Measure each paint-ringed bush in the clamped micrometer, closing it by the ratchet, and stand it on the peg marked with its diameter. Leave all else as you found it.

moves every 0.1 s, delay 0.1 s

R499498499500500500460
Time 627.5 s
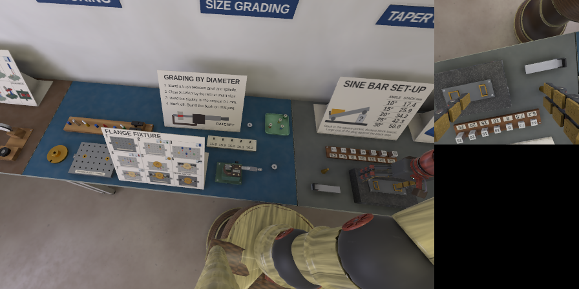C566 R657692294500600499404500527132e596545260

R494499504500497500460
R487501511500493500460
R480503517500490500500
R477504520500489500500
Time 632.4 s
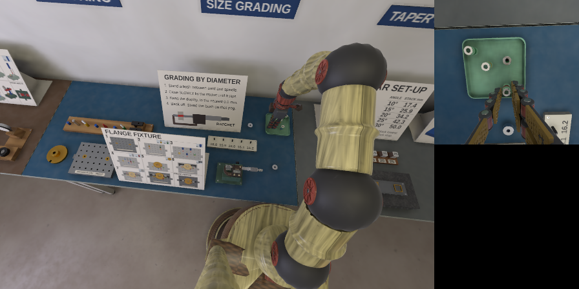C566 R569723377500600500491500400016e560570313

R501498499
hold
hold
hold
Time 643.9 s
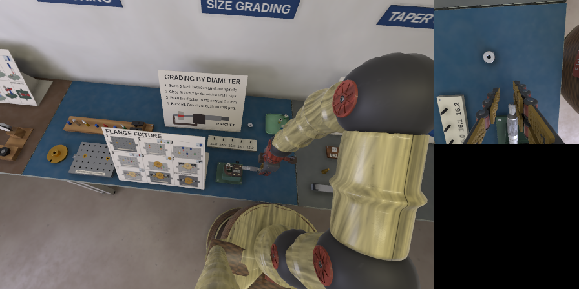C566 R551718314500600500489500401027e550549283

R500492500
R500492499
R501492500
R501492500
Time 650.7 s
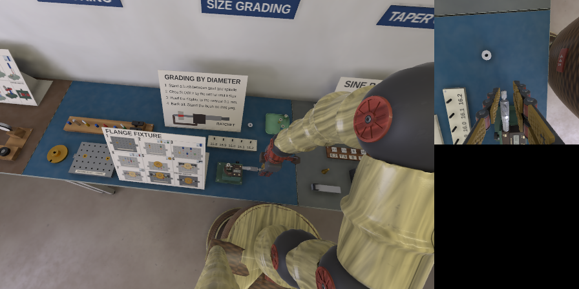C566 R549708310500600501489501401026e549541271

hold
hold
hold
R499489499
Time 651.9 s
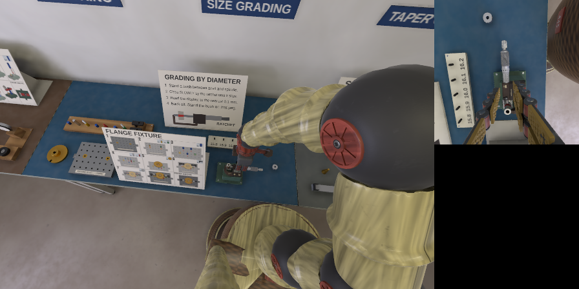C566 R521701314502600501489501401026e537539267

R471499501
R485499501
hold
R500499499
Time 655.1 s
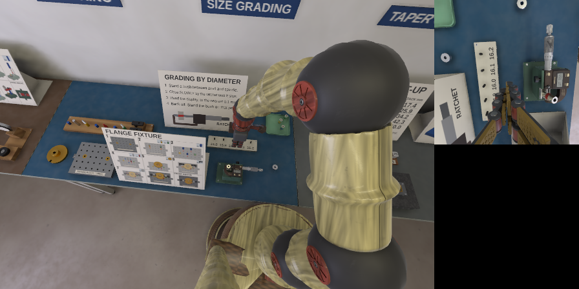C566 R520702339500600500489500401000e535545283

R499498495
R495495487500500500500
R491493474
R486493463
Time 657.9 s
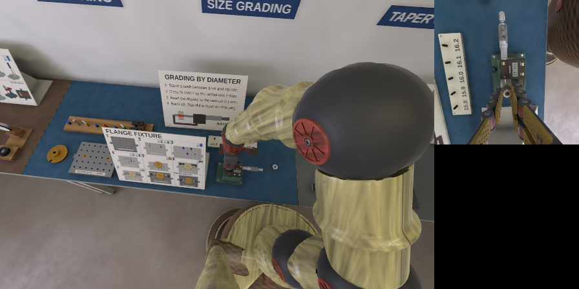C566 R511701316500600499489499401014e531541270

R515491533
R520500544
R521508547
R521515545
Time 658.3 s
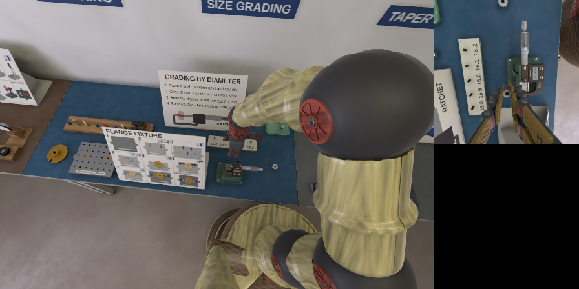C566 R517699330499600498489498401014e534541275

R520520542
R519524540
R517525537
R514520529
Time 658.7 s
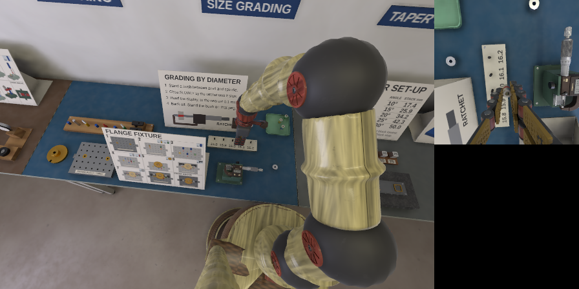C566 R524708348500600498489498401014e536550290

R510513519
R505505508
hold
R500499499
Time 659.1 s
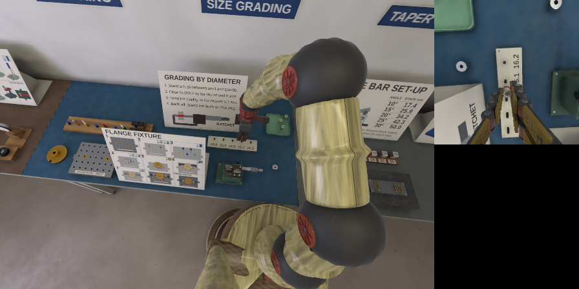C566 R528714354500600499489499401014e537556298

hold
hold
R502500499
R504501499
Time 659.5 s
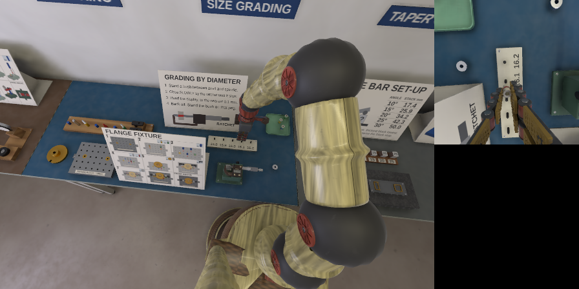C566 R527714355500600499489499401014e537556299

R505502498
R505502499
R503503499
R501504499
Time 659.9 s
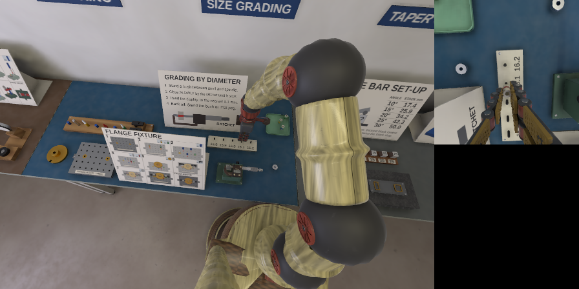C566 R529715355500600499489499401014e538557300

R501505498
R501505498
R501504499
R500504499
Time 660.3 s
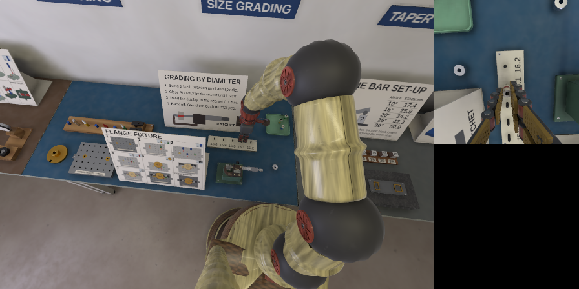C566 R529718355500600499489499401014e538559301

R500504499
R501504498
R501504498
R500504499
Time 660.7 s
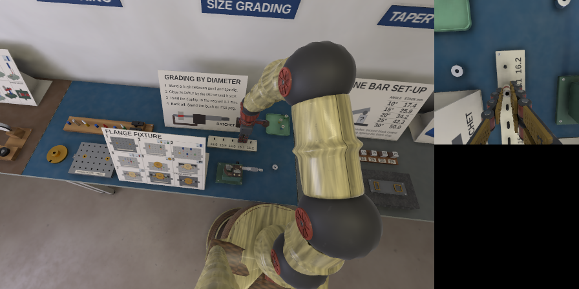C566 R529720355500600499489499401014e538560302

R500504499
R500503498
R501498498
hold
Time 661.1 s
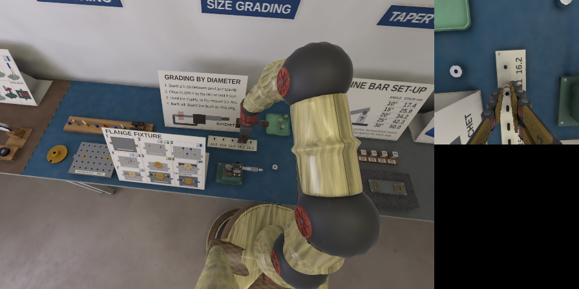C566 R529722355500600499489499401014e537561304

hold
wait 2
R500498499
R500498498500500500512
hold
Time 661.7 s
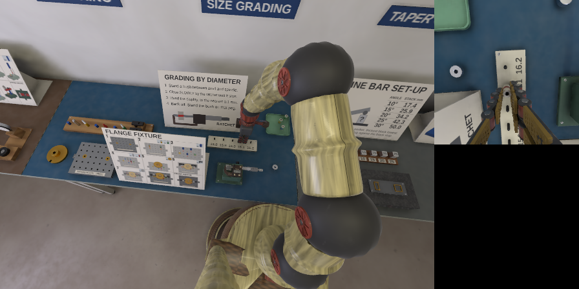C566 R529721355500600499489499401014e538561303

hold
hold
hold
hold
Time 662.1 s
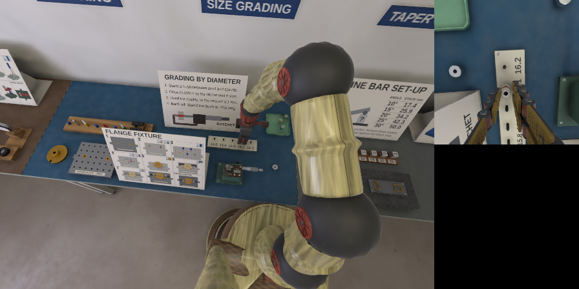C566 R529721354500600499489499401025e537561303

hold
hold
hold
R501489499
R503479500
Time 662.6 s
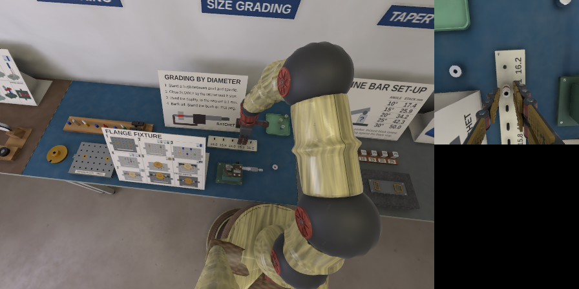C566 R529721355500600499489499401026e538561303

R514473504
R528476508
R543486514
R551495518
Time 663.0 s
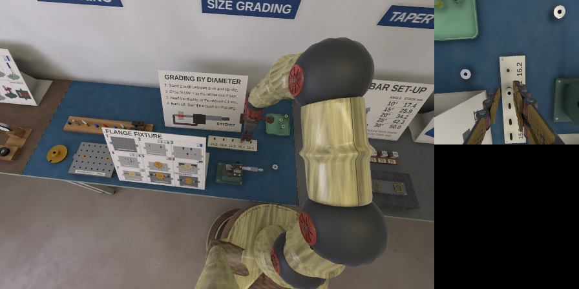C566 R535713357500600499489499401026e542556299

R554501519
R554501519
R554500517
R554499518
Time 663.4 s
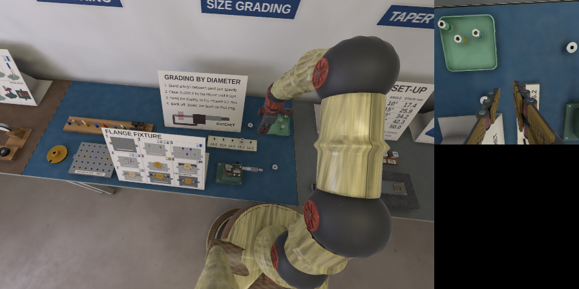C566 R556712365499600498489498401026e553558303

R553499518
R550501517
R540500513
R528499509
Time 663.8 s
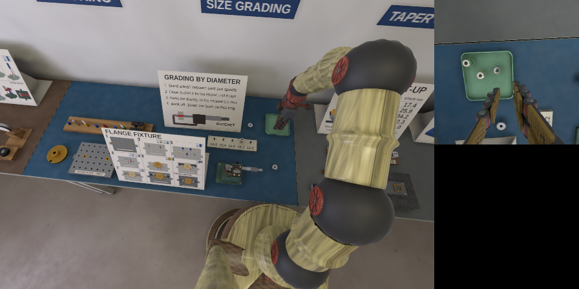C566 R577713372499600498489498401026e564563307

R514499503
hold
R500499499
hold
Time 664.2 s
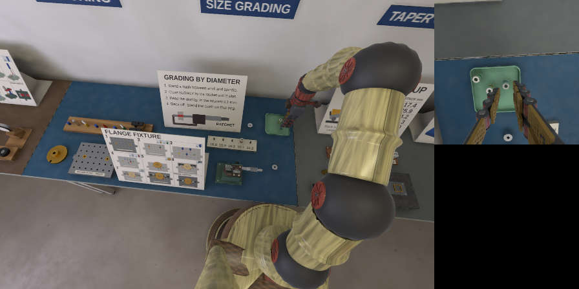C566 R584713375499600499489498401026e567565308

hold
hold
R501506499
R500513499
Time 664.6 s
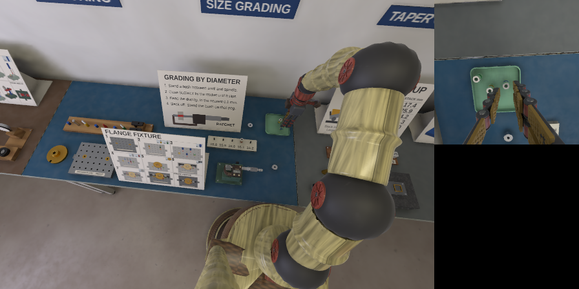C566 R584713375500600499489499401026e567565308

R500519499
R500518500501500500474
R501514499
R501507499
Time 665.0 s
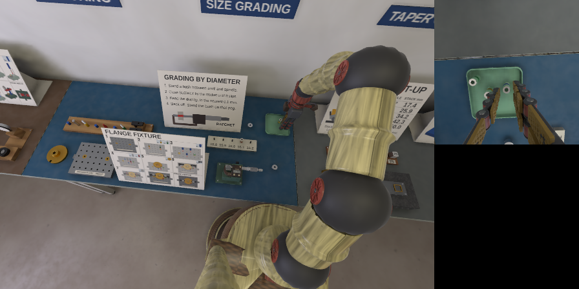C566 R584720375500600499489499401026e568569311

R501502499
hold
hold
hold
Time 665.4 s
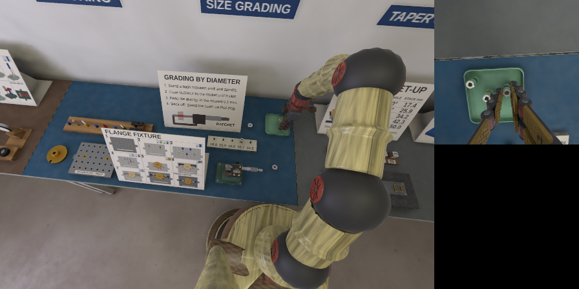C566 R584723375500600499489499401014e568571312

hold
R501489499
R500478499
R498463498
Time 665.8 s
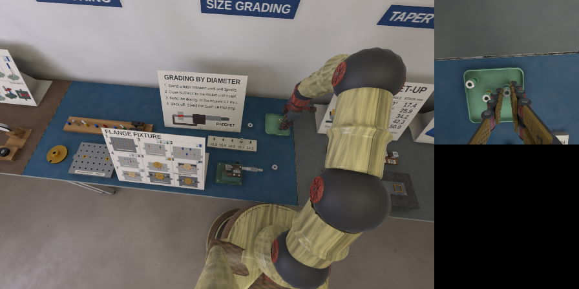C566 R584722375500600499489499401013e568570311

R493457493
R481463483498500501500
R468476472497500501500
R459487466497500501500
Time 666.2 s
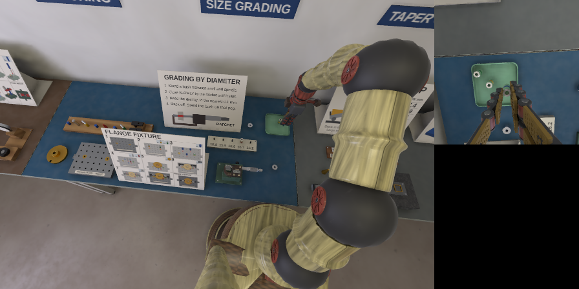C566 R580707373500600499489499401013e564560304

R456490464497500501500
R456491463496500501500
R457491463
R457491463497500501500
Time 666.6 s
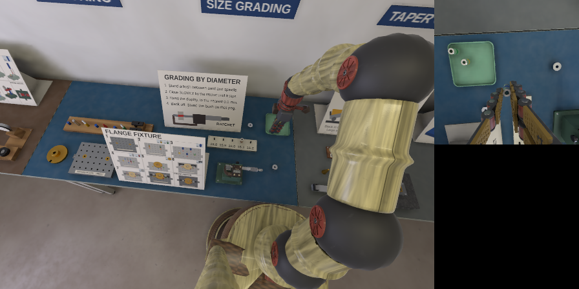C566 R563703359500600496489496401013e556552295

R456491463497500501500
R456491463496500501500
R456492463496500502500
R456492463496500502500
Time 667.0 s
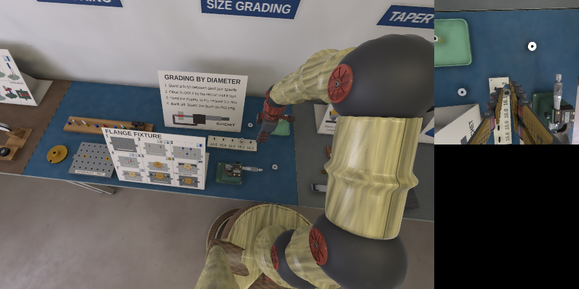C566 R546699344500600492489492401013e547546286

R456493463
R456495463497500501500
R456497463497500502500
R456498464497500502500
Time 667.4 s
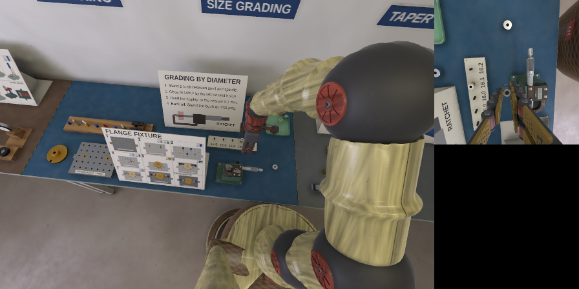C566 R528697329500599489489489401013e539542278

R459499466497500502500
R471505474497500501500
R483510485
R494509493
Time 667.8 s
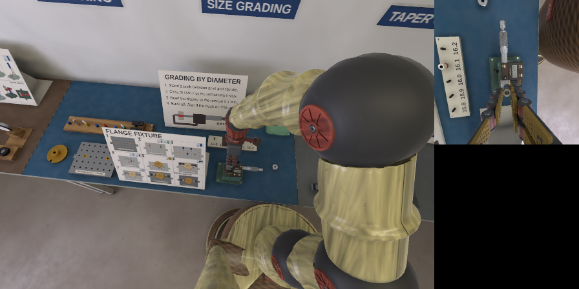C566 R512697317499599486489486402013e533541273

hold
R501498499500500501500
hold
hold
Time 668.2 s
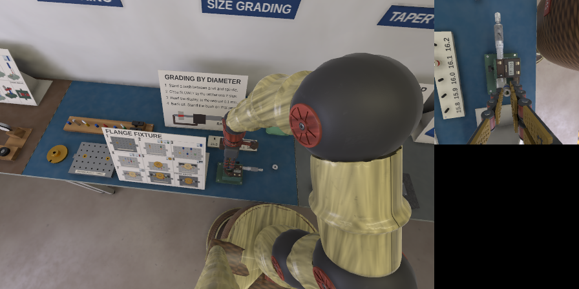C566 R511700315498599484489484402013e532542275

R500503499
R501507500
R501509501
R501508502
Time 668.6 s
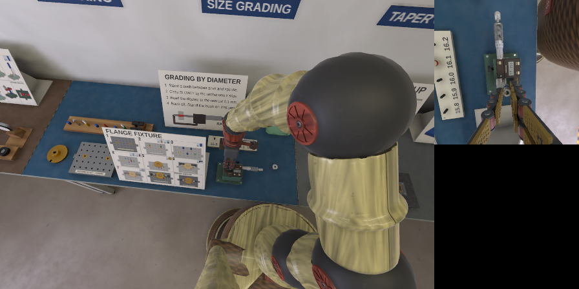C566 R511702315498599484489484402013e531543276

R501507502
R501505502
R501502503
R501500503
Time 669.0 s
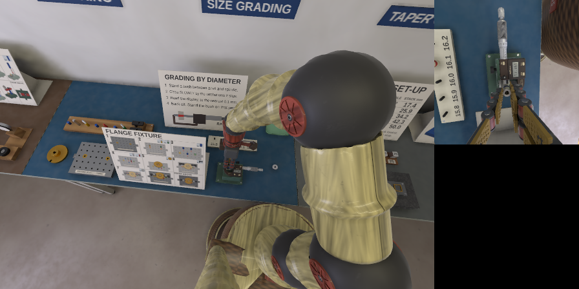C566 R511705317498599484489484402013e530545279

R501500502
R501500500
hold
hold
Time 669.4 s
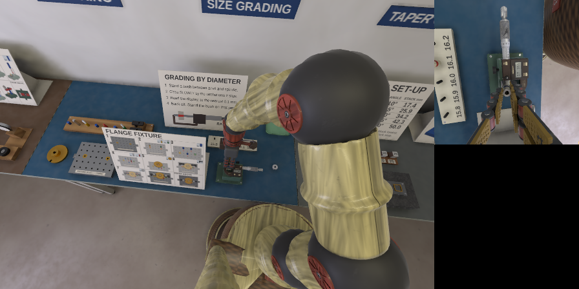C566 R511706318498599484489484402013e530546281

R500499495509500499500
R500499492515500498512
R500499492513500499500
hold
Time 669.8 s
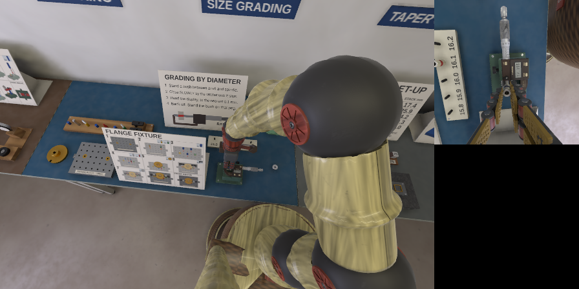C566 R511706316499600495489495401014e530544275

hold
hold
hold
hold
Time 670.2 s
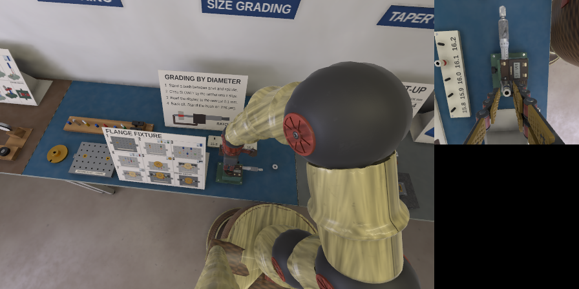C566 R511706316499600499489499401026e530543273

hold
hold
hold
R502491499
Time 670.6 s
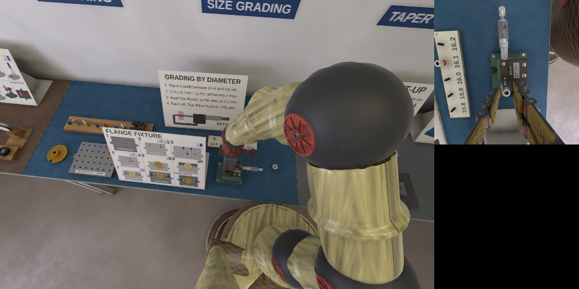C566 R511706316499600499489499401026e530543274

R506485498
R519485496
R534491494
R545495494
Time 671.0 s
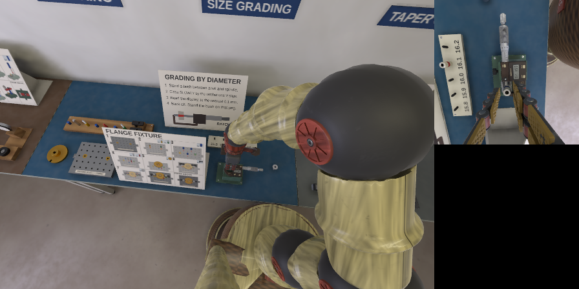C566 R514702315499600499489499401026e534541270

R550498493500500499500
R552499493
R551499492
R547502493
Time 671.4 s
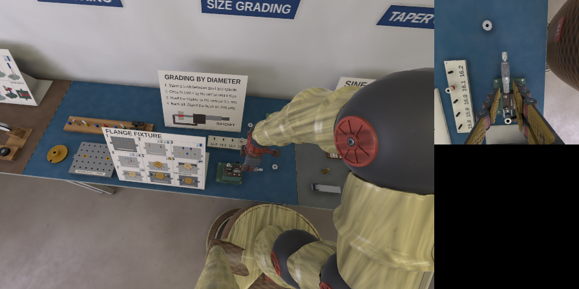C566 R533701313498600499489499401026e542539267

R541506493
R527512496
R513514498
R503510498
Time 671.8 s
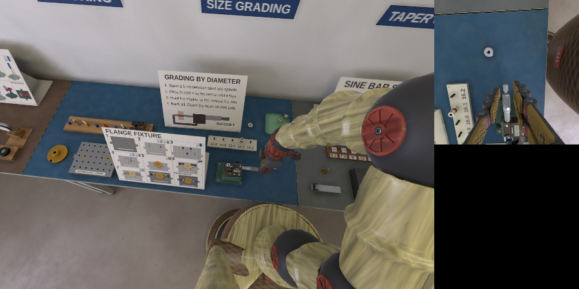C566 R548704312498600499489499401026e548540268

hold
R501499498
hold
hold
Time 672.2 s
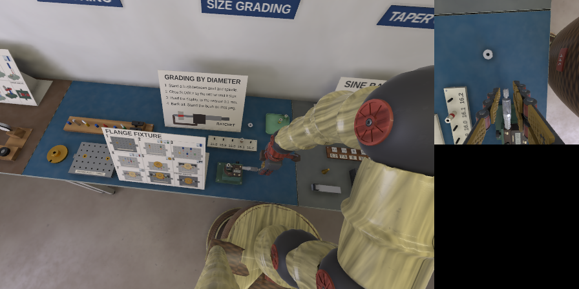C566 R549707311499600499489499401026e549541270

hold
R501499500
hold
hold
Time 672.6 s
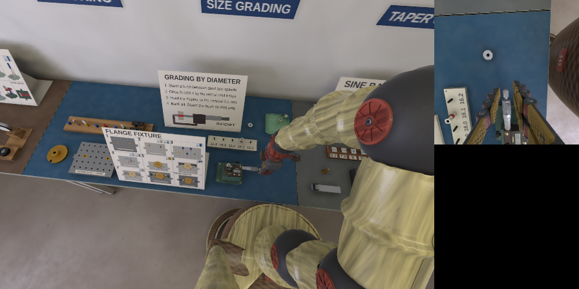C566 R549707311500600499489499401026e549541271

hold
R500505496
R500511494
R500513494
R500510495
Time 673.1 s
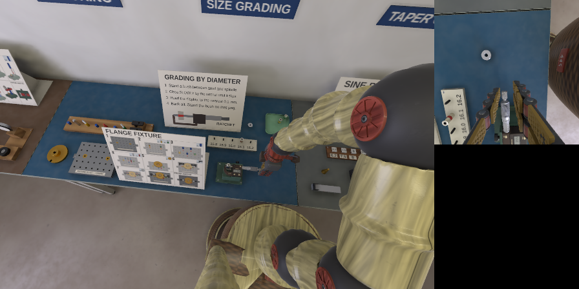C566 R549710310500600499489499401026e549543273

R500508496
R500508497
R500509497
R501510497
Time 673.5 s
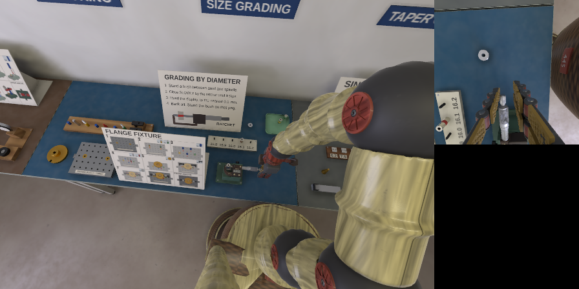C566 R549714310499600499489499401026e549545276

R501509497
R501509497
R501509497
R501509497
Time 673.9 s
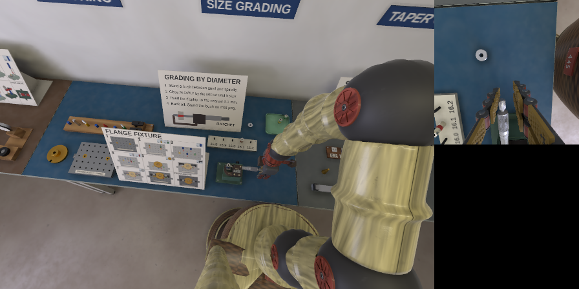C566 R549718309499600499489499401026e549548280

R501509497
R501509497
R501509497
R501508497
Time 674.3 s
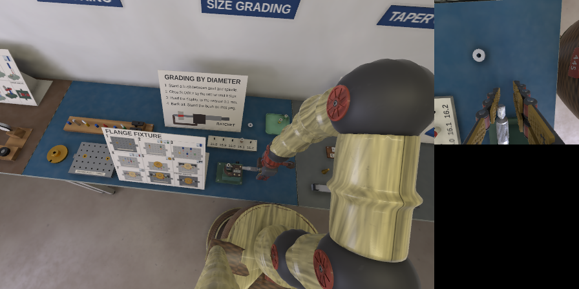C566 R549722309499600499489499401026e549552284

R501507498
R501507499
R502503503
R504500508
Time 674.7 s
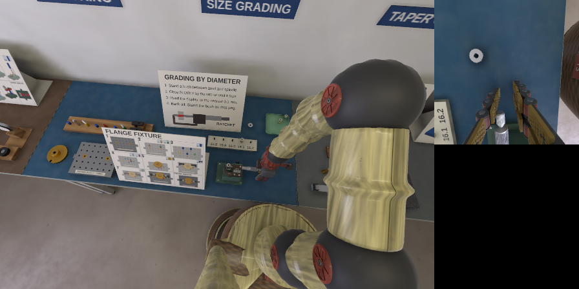C566 R549726309499600499489499401026e550555287

R504498512
R504498511
R503495507
R501492502
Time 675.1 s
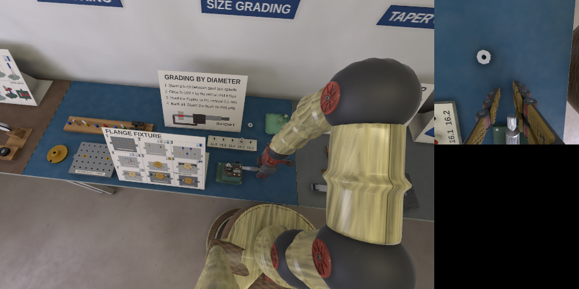C566 R551727313499600499489499401026e550556289

R501489501
R500488501
R500488501
R500489500
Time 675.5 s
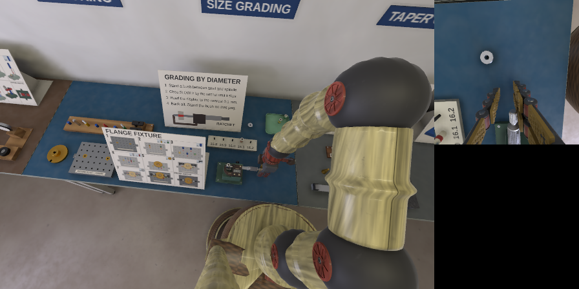C566 R551723314499600499489499401026e550553287

R501489501
R501490501
R501491501
R500492501
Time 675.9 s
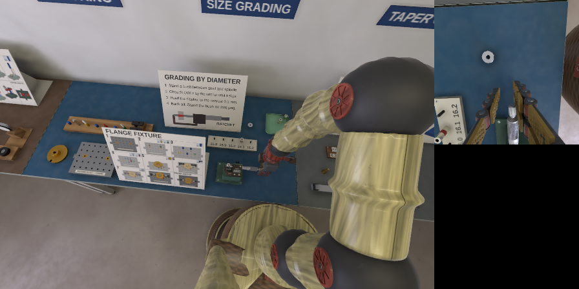C566 R551720314499600499489499401026e550551284

R500492500
R500492500
R501492500
R501492500
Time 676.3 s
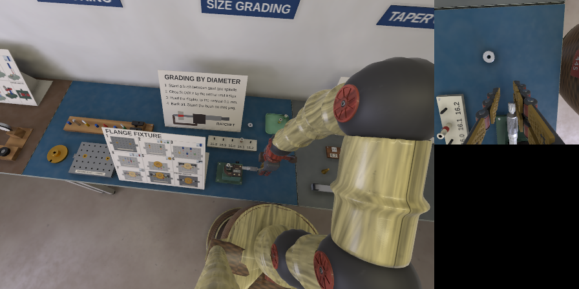C566 R551717314499600499490499401026e550549282

R500492500
R500492500
R500492500
R500492500
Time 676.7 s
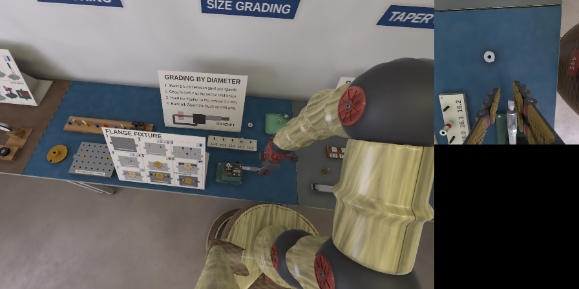C566 R551715314500600499489499401026e550547279

R500492500
R500492500
R500492500
R500493499
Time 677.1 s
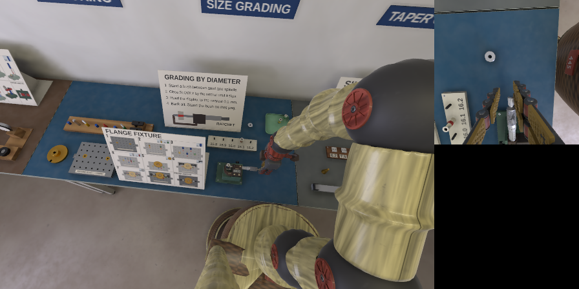C566 R551712314500600499489499401026e550545277

R499495496
R498497492
R497499488
R497499488
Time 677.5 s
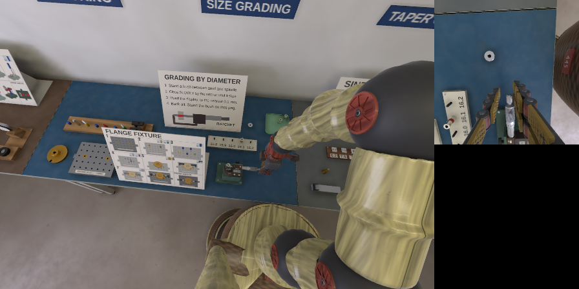C566 R550711312500600499489499401026e549544275

R498502491
R500504496
hold
hold
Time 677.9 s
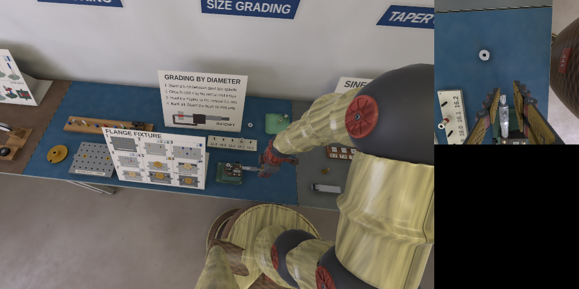C566 R549712310500600500489500401026e549544274

hold
R500501497
R500503497
R501505497
